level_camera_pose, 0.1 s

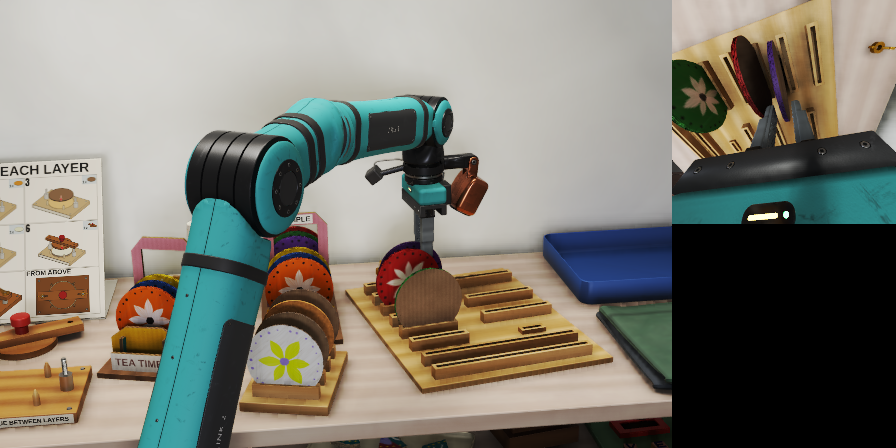R 133 603 1653, 0 100 0, -22 0 98, 22. Camera 716, -1 32 95, 100 3 0
R533651663500600500478500598022

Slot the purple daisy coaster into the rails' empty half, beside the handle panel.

R533651663500600500478500598003
